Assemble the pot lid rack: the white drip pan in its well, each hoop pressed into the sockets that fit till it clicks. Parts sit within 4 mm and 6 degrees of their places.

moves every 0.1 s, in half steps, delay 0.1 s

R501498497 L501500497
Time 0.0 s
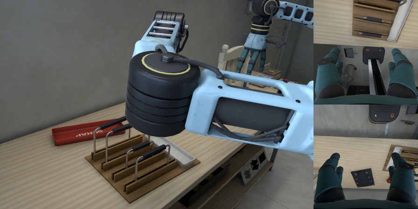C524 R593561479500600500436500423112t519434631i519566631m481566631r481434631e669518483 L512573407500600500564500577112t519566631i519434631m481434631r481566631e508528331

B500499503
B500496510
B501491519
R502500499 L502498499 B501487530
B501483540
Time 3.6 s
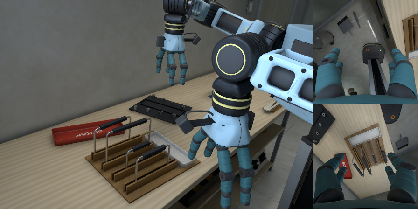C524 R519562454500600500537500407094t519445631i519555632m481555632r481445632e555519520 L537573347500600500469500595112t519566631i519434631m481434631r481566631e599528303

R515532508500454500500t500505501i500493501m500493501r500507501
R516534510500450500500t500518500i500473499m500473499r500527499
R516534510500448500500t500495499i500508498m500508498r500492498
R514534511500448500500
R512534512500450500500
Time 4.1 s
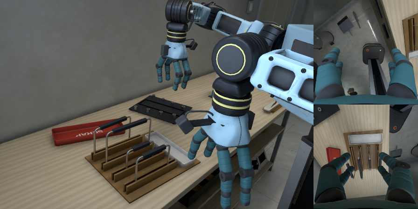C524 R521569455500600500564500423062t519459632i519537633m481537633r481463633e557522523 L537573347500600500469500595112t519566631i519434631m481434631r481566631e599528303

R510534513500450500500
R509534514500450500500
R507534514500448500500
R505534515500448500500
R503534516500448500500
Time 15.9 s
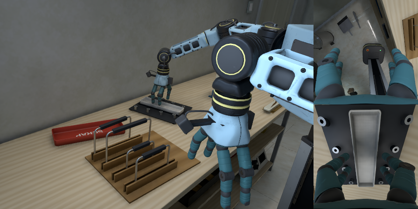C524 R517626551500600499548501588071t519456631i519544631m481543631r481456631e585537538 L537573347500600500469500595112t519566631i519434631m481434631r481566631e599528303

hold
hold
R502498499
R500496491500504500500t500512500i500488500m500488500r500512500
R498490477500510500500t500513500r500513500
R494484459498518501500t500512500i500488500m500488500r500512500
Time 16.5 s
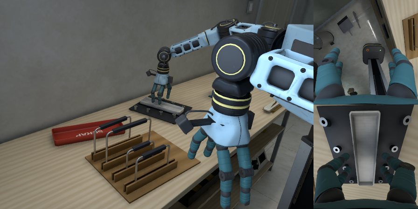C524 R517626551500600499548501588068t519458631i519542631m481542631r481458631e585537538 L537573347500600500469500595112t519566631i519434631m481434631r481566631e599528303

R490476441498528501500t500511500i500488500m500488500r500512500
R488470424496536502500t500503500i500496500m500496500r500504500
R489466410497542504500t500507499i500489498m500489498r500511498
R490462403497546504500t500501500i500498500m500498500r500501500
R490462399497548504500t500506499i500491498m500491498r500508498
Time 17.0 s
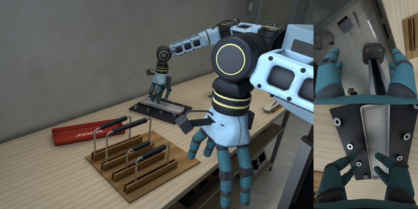C524 R515622540499600498564502577039t519473631i519528631m481527631r481473631e586537539 L537573347500600500469500595112t519566631i519434631m481434631r481566631e599528303

R492460398497548504500t500501501i500499501m500500501r500501501
R494460397497548504500t500504499i500494499m500494499r500507499
R495460396497548504500t500499501i500502501m500502501r500499501
R495460396497548504500
R495462396497550504500
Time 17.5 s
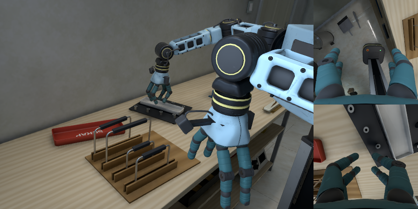C524 R513614519496600498585505552028t519477630i519521630m481521630r481479630e586536539 L537573347500600500469500595112t519566631i519434631m481434631r481566631e599528303

R495462396497550504500
R495462396497550504500
R494460394497548504500
R493460395498548505500r500499500
R491460396498548505500
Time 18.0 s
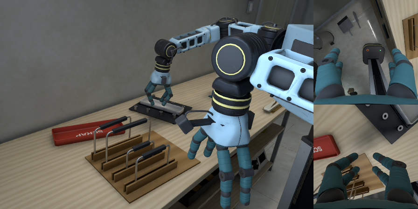C524 R512607499492600499597508521032t519476631i519524631m481524631r481477631e581535537 L537573347500600500469500595112t519566631i519434631m481434631r481566631e599528303

R489460397498550505500
R487462398498550505500
R483462398500550504500
R481466398500548504500e417484451 Le499500503
R475470399500548504500
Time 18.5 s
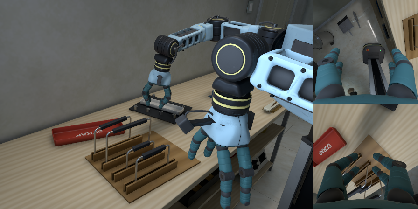C524 R509599478489599501599511488032t519476631i519524631m481524631r481476631e568534532 L537573347500600500469500595112t519566631i519434631m481434631r481566631e599528303

R471476401500548504500
R466482403502548504500
R462486405502548504500
R457490408502548504500
R449488411502550504500
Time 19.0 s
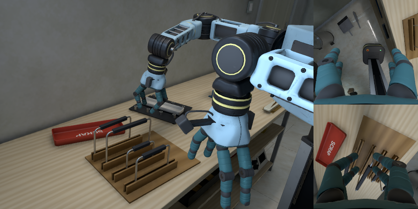C524 R502595459488599507589514456032t519476631i519524631m481524631r481476631e552531518 L537573347500600500469500595112t519566631i519434631m481434631r481566631e599528303

R446490419501546506500
R450492431503542505500
R459500446500532504500
R470508463501524502500
R481512478499514503500
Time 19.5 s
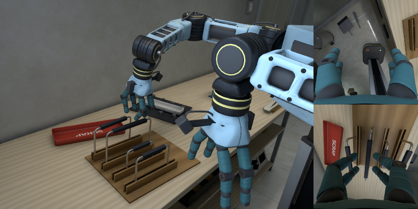C524 R492593443489599512571517432032t519476631i519524631m481524631r481476631e540529501 L537573347500600500469500595112t519566631i519434631m481434631r481566631e599528303

hold
hold
hold
hold
R501518502500502500500t500506500i500495500m500495500r500505500
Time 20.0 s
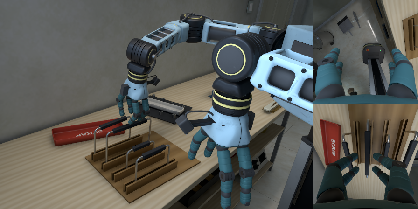C524 R490595440488599512567517427032t519476631i519524631m481524631r481476631e538530497 L537573347500600500469500595112t519566631i519434631m481434631r481566631e600528303

R500536500
R500544500t500506500i500495500m500495500
R500540500501502502500t500506500i500495500m500495500r500505500
R501528502t500506500i500495500m500495500r500505500
R503516501t500506500i500495500m500495500
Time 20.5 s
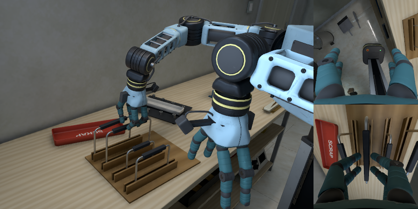C524 R489601440489599513566517426018t519484631i519518631m481518631r481482631e538533496 L537573347500600500469500595112t519566631i519434631m481434631r481566631e600528303

Rt500506500i500495500m500495500r500505500
R503502501t500502499i500495500m500495500r500505500
Rt500501499i500500499m500501500
Ri500501500m500501500r500502500
Rt500514494i500482492m500482492r500517492
Rt500525488i500465480m500465479r500531481
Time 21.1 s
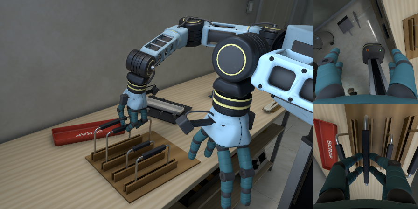C524 R489603441488598513565518426012t519487631i519515631m481516632r481487631e538533496 L537573347500600500469500595112t519566631i519434631m481434631r481566631e600528303

R503500501t500531480i500456466m500455465r500540468
Ri500457467m500457467
Rr500539469
Rt500530481i500458468
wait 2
R502486504496500497500
R502472504495500494500
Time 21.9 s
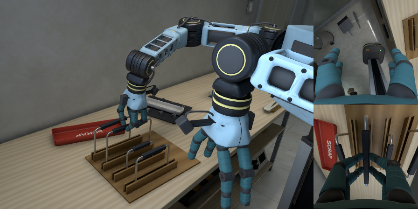C524 R489603441488599513566517426007t519489630i519512631m481513631r481489630e538533496 L537573347500600500469500595112t519566631i519434631m481434631r481566631e600528303

R502452504493500494500
R504442505
R522444518497498499500
R541454540499496498500
R565472567500494500500
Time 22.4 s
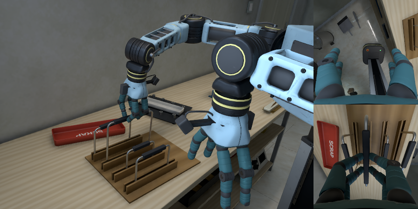C524 R491594442491599509566513426007t519490630i519513631m481513631r481489630e539531499 L537573347500600500469500595112t519566631i519434631m481434631r481566631e600528303

R579484589500492500500e558496594
R583496607500490500500e576498606
R581498616499488498500
R574502624501488497500
R565502629501490497500
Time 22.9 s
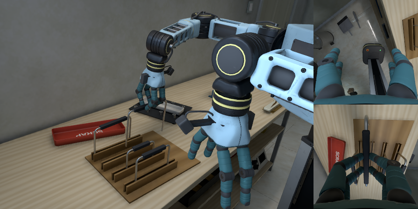C524 R505592461490599508571513431007t519490630i519513631m481513631r481489630e551530518 L537573347500600500469500595112t519566631i519434631m481434631r481566631e600528303

R550500634502490499500
R538500637502490499500
R524500639502490499500
R511500641502490499500
R497500643502490499500
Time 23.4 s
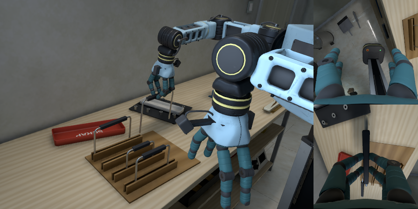C524 R513592488490599507576512436007t519490630i519513631m481513631r481489630e573534534 L537573347500600500469500595112t519566631i519434631m481434631r481566631e599528303

R485500642502488499500t500529483i500458467m500458467
R475500640502488499500
R470500638502488499500
R463500637501490502500e511506499
R461500638501490502500e497506499
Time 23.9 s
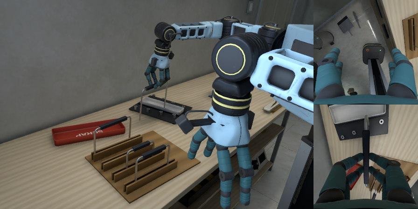C524 R508593515491599506581511442007t519490630i519513631m481513631r481489630e585535538 L537573347500600500469500595112t519566631i519434631m481434631r481566631e599528303

R458498637501490502500
R460498636503490501500
R463498637503490501500
R471500635503490501500
R481500624503490501500
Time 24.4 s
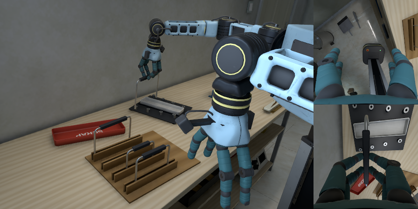C524 R500593543490599505585511448007t519490630i519513631m481513631r481489630e583535538 L537573347500600500469500595112t519566631i519434631m481434631r481566631e599528303

R489502607504492503500
R497510579504494503500
R500516551
R501516526
hold
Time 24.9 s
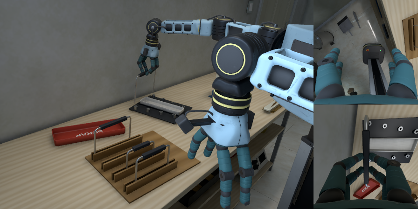C524 R497595561489599505587512452007t519490630i519513631m481513631r481489630e577534536 L537573347500600500469500595112t519566631i519434631m481434631r481566631e600528303

hold
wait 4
R503496496
hold
R505496496
hold
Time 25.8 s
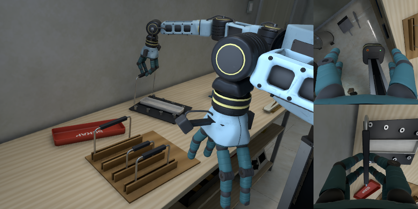C524 R497596561489599506587512452007t519490630i519513631m481513631r481489630e577534536 L537573347500600500469500595112t519566631i519434631m481434631r481566631e599528303

hold
hold
R503500496498498496500t500528483i500457466m500458466
R503502496497496493500
R503506496498496492500
R502508499499496494500
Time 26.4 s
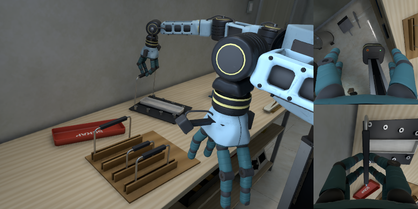C524 R498597561490599505587511453007t519490630i519513631m481513631r481489630e576534535 L537573347500600500469500595112t519566631i519434631m481434631r481566631e599528303

R504508498
R504508498499500498500
R504508498
R504508498
R502506499
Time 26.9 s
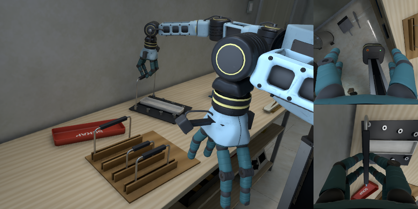C524 R498599561494600504588508454007t519490630i519513631m481513631r481489630e574534534 L537573347500600500469500595112t519566631i519434631m481434631r481566631e600528303

hold
hold
hold
R504504498
R504512498
R504520498
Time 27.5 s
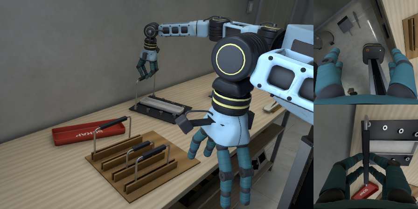C524 R497600561494600504588508454007t519490630i519513631m481513631r481489630e573535534 L537573347500600500469500595112t519566631i519434631m481434631r481566631e600528303

R504522498
R504522498
R502524499
R502524499
Rt500530481i500459468m500459468
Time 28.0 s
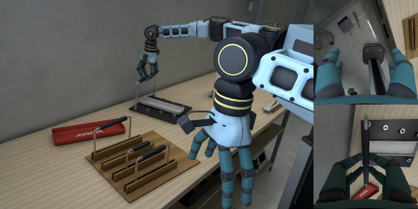C524 R498602561493600505588509454007t519489630i519512630m481512630r481489630e573535534 L538573346500600500469500595112t519566631i519434631m481434631r481566631e599528303

R502514499
R502504499
R502496499
R502490499
hold
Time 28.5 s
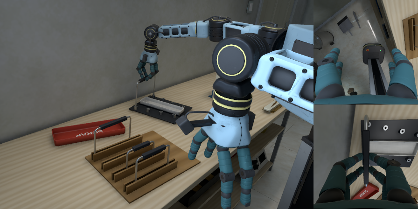C524 R498602561493600504588508454007t519490630i519512630m481512630r481489630e573535534 L537573347500600500469500595112t519566631i519434631m481434631r481566631e599528303

R503490496
R503490496
hold
hold
R503494496t500516492i500475487m500476487r500522488
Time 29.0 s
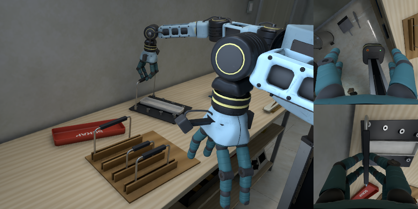C524 R498602561494600504588507454007t519490630i519513631m481513631r481490630e573535534 L537573347500600500469500595112t519566631i519434631m481434631r481566631e600528303

R503496496t500499500i500499500m500499500r500499500
Rt500498500i500502500m500502500r500498500
Rt500496500i500504500m500504500r500496500
R501494497t500489500i500510499m500510499r500490500
R502490499t500488500i500511499m500511499r500488500
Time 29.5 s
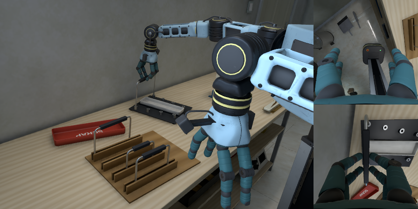C524 R498602561493600504588508454014t519486631i519516631m481516631r481486630e573535534 L537573347500600500469500595112t519566631i519434631m481434631r481566631e600528303

R503476501t500491501i500507500m500507500r500491501
R504464498t500497500
R504446494
R500436482
R491446449501504502500
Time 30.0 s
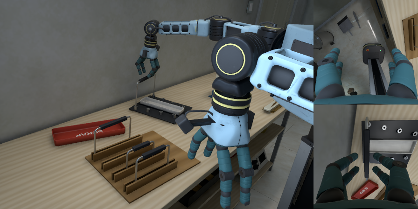C524 R498596561493600504588508454032t519476631i519525631m481524631r481476631e574534535 L537573347500600500469500595112t519566631i519434631m481434631r481566631e599528303

R482466409501506502500
R476488379501508502500
R474498364501508502500
R474504360501510502500
R474506360502510504500
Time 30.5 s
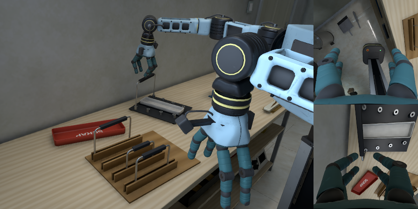C524 R493591542492600506586510450032t519476631i519524631m481524631r481476631e575534535 L537573347500600500469500595112t519566631i519434631m481434631r481566631e599528303

R473506358500510504500
R473508358500510504500e453492476 Le499500503
R473508358499510503500e446490470
R473506358501510502500e438486463 Le499500503
R474506360501510502500
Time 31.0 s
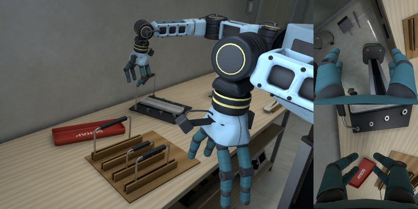C524 R487592514490599507582512444032t519476631i519524631m481524631r481476631e568533531 L537573347500600500469500595112t519566631i519434631m481434631r481566631e599528303

R474504360502508504500
R472504361502508504500
R474506360500508504500
R473506358500510504500
R473506358500510504500
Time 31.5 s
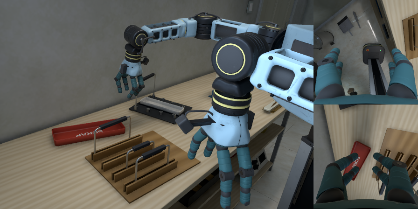C524 R482594486489599510578515439032t519476631i519524631m481524631r481476631e555531521 L537573347500600500469500595112t519566631i519434631m481434631r481566631e599528303

R471506359502510504500
R473508362501510502500
R477508376501508502500e443496403
R481508394499506503500
R488512422500504504500
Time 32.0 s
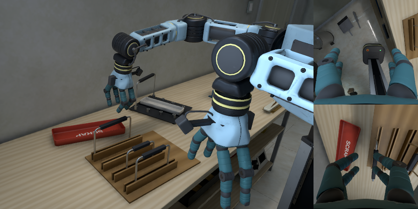C524 R476596459489599512573516434032t519476631i519524631m481524631r481476631e541531504 L537573347500600500469500595112t519566631i519434631m481434631r481566631e599528303

R491518449
R498516472501502502500
hold
R501502497
hold
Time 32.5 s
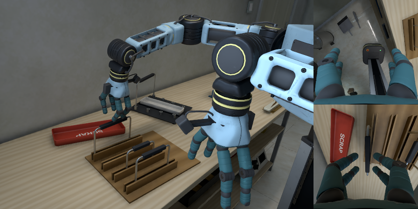C524 R474599450488598512572517433032t519476631i519524631m481524631r481476631e537531495 L537573347500600500469500595112t519566631i519434631m481434631r481566631e600528303

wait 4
R503500501
hold
hold
R504518503t500504500i500495500m500495500r500505500
R504536503498500501500
R504544503t500504500i500495500r500505500
R503540501t500504500i500495500m500495500r500505500
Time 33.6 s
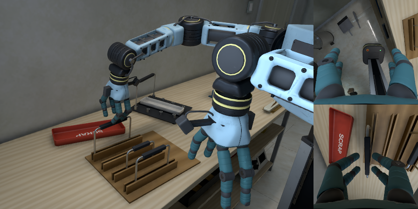C524 R474602451488599512572517433025t519479631i519521631m481521631r481479631e537532495 L537573347500600500469500595112t519566631i519434631m481434631r481566631e600528303

R503528501t500504500i500495500m500495500r500505500
R503516501t500504500i500495500r500505500
Rt500504500i500495500m500495500r500505500
Rt500504500i500495500m500495500r500505500
Rt500504500i500495500r500505500
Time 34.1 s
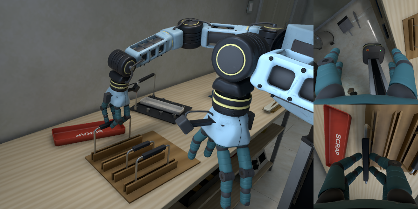C524 R474607451487599511572517433013t519485631i519515631m481515631r481486631e537535495 L537573347500600500469500595112t519566631i519434631m481434631r481566631e600528303

R502500499t499500500i500499500m500499500r500501500
Rt500511495i500482491m500483492r500518491
Rt500522488i500467478m500467479r500534478
Rt500529482i500458467m500458467r500542466
Rm500459469r500541468
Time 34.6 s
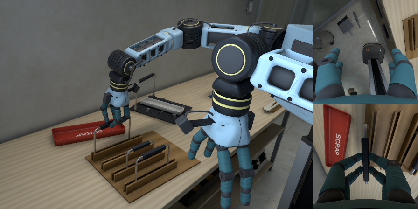C524 R474607451487599511572517433007t519488630i519511630m481512630r481488631e537535494 L537573347500600500469500595112t519566631i519434631m481434631r481566631e600528303

R503490501499500498500i500460469m500460469
R503478501495500494500
R503462501492500493500
R503446501492500493500
R507442514
R517448541496498497500
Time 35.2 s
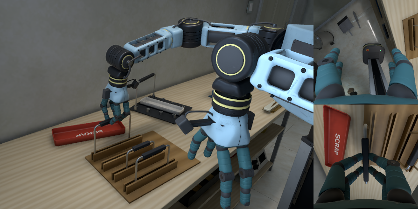C524 R474603451491599508573512432007t518488629i519511630m481512630r481489630e537534495 L537573347500600500469500595112t519566631i519434631m481434631r481566631e600528303

R530464572499496498500
R541478602500494500500
R549490623500492500500
R552498635500490500500
R554500638500490500500
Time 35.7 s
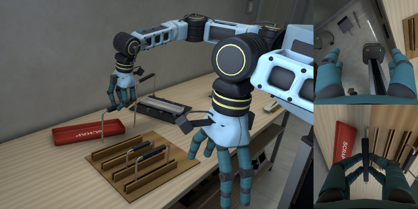C524 R479596465492599506575511434007t518488629i519511630m481512630r481489630e544531509 L537573347500600500469500595112t519566631i519434631m481434631r481566631e600528303

R554500638499490498500
R556500637499490498500
R555500636501490497500
R555500636502492499500
R555500636502492499500
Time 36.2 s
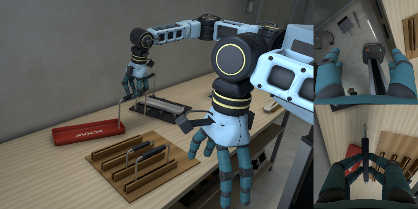C524 R489596492491599505579510440007t518488629i519511630m481512630r481489630e561533527 L537573347500600500469500595112t519566631i519434631m481434631r481566631e600528303

R553500636500492500500
R555500636500490500500
R555498636500490500500
R555498636502490499500
R555500636502490499500e566510518
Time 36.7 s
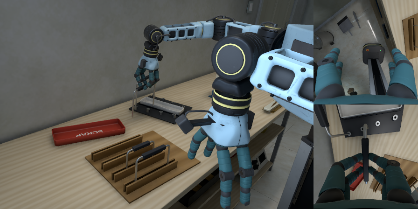C524 R499597520491600504583510445007t518488629i519511630m481512630r481489630e578534536 L537573347500600500469500595112t519566631i519434631m481434631r481566631e599528303

R553500636502492499500t500526484e559512512
R552500628500492500500e549512510
R547502613500492500500e538508506
R536508587
R525516559
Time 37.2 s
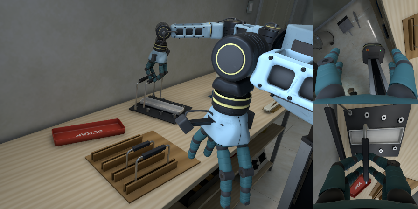C524 R509597546491600503586509450007t518488629i519511630m481512630r481489630e590536539 L537573347500600500469500595112t519566631i519434631m481434631r481566631e599528303

R515518533503498501500
R509512515
hold
hold
hold
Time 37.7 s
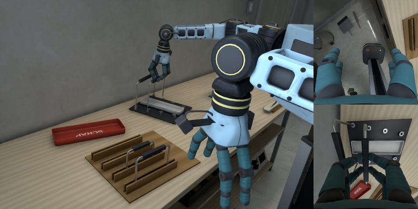C524 R512600554491600504587510452007t518488629i519511630m481512630r481489630e593537540 L537573347500600500469500595112t519566631i519434631m481434631r481566631e599528303

hold
hold
R501498497
hold
R502496495
R503496496
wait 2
R504504498498500496500
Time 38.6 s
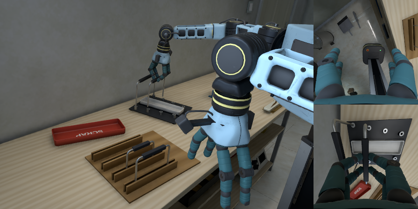C524 R512600554491599504587510452007t518488629i519511630m481512630r481489630e593536540 L537573347500600500469500595112t519566631i519434631m481434631r481566631e599528303

R504510498
R503514496498500496500
R503512496
R504512498
R504510498
